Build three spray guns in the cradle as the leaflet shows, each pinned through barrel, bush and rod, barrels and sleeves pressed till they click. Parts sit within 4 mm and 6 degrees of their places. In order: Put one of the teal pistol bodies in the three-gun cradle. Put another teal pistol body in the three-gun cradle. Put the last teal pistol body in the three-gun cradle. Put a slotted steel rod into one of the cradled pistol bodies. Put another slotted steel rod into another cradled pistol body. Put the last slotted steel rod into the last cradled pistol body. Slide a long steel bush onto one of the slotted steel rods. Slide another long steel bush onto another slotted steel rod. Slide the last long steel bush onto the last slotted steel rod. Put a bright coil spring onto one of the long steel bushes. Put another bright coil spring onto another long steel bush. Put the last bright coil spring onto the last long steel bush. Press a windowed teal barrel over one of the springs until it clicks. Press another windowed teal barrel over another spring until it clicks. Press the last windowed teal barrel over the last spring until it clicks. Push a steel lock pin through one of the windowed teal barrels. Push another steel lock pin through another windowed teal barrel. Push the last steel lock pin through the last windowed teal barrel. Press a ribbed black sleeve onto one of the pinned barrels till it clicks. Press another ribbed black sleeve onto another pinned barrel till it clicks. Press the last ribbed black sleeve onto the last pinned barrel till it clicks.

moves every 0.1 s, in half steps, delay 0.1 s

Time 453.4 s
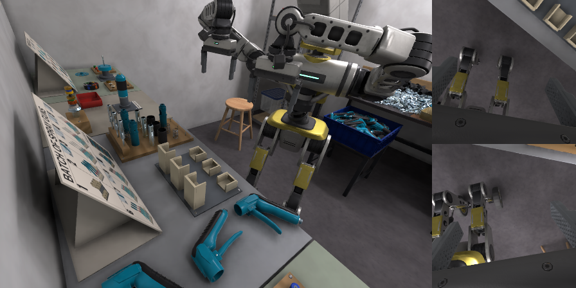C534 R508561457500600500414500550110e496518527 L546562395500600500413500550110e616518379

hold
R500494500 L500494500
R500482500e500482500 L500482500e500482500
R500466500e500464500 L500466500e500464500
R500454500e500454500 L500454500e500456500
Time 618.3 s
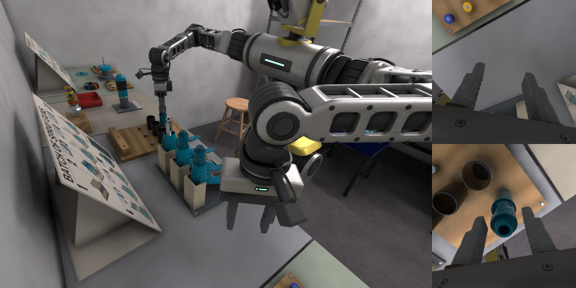C534 R452606465500600501483499599045e481537530 L523582307500600500400500506048e594520311

R500518500
R500506500
hold
hold
R500500500500500500474
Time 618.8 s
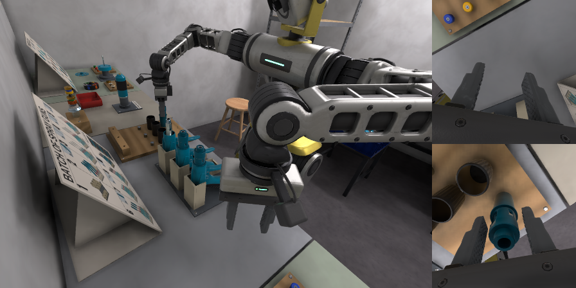C534 R452609465500600501483500599045e480537529 L523582307500600500400500506048e594520311

hold
hold
hold
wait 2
R500484500
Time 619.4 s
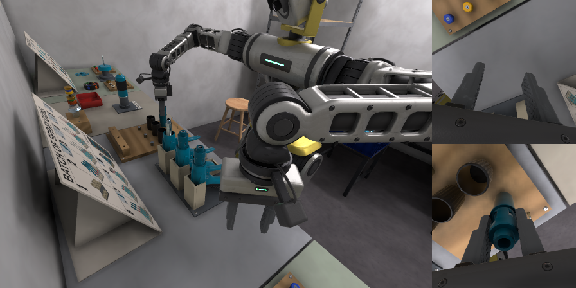C534 R452609465500600500483500599029e480537529 L523582307500600500400500506048e594520311

R502466496500504500500
R506440482500524500500
R512420468500548500500
R518424450500574500500
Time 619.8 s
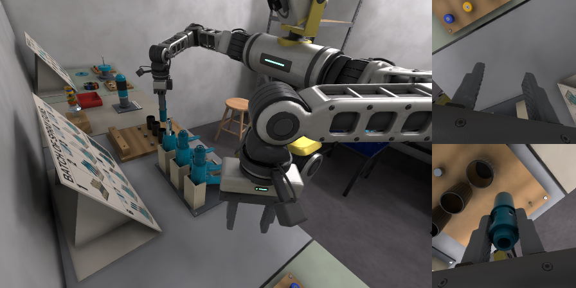C534 R452602464500600500491500600029e480537529 L523582307500600500400500506048e594520311

R524440438500594500500e460468460 Le500502500
R525448432500604500500
R525448432500606500500
R527452432500606498500
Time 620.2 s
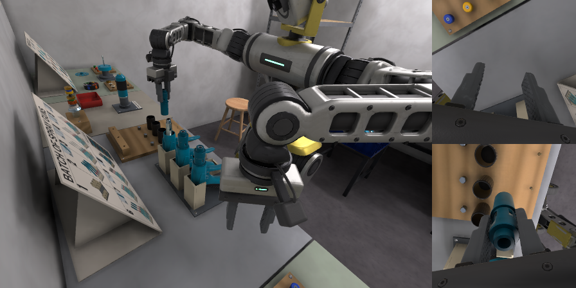C534 R458586449500600501562500579029e473530521 L522582307500600500400500506048e594521311

R525452430498606500500e466454440
R525454430498606500500
R525458432500606500500
R525460432500606500500
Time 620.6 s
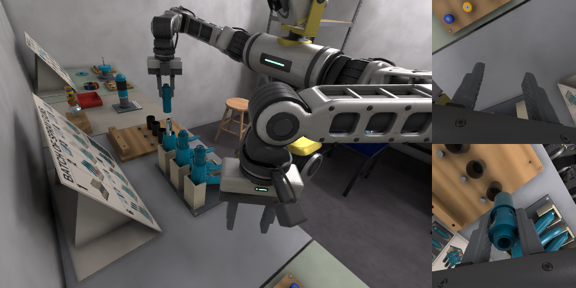C534 R464575434500600500599500511029e465521508 L523582307500600500400500506048e594521311

R525462432500606500500e485450432
R525466432498606500500e493446430
R525468432500606500500
R525468432500606500500
